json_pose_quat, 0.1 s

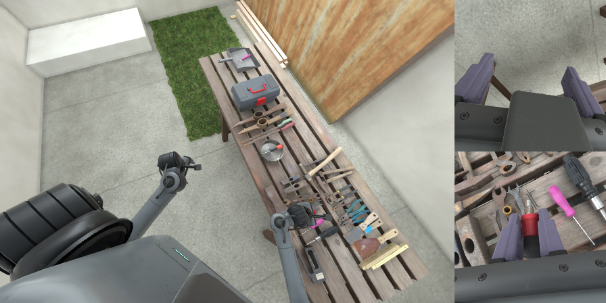R 434 -326 852, 42 -54 -73, -78 -62 0, 24. L 252 296 898, 9 -5 -99, 94 32 7, 94. Base. Camera 207 30 1660, 30 20 -93, 55 -84 0
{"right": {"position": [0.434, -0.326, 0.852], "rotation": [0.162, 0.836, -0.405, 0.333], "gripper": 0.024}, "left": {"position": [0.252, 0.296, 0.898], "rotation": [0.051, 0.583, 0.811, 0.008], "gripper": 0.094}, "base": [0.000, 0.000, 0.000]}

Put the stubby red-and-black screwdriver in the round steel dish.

{"right": {"position": [0.433, -0.324, 0.851], "rotation": [0.162, 0.837, -0.405, 0.332], "gripper": 0.000}, "left": {"position": [0.251, 0.297, 0.898], "rotation": [0.050, 0.583, 0.811, 0.008]}, "base": [0.028, 0.043, 0.112]}
